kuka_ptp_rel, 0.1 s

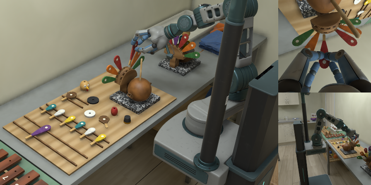R joints 99 -80 5 126 -30 3 -41, 515 -148 241, 74 28 -61, 45 47 76, 26, tips 0 -13 156, 9 0 157, 0 32 157, -34 0 157. Torso joints 585. Base. Camera -515 1151 1114, 51 -66 -56, -76 -64 6

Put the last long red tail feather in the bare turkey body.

PTP_REL {A1 -0.18, A2 -0.14, A3 0.08, A4 0.12, A5 0.24, A6 -0.28, A7 0.08}
GRIP(10.7)
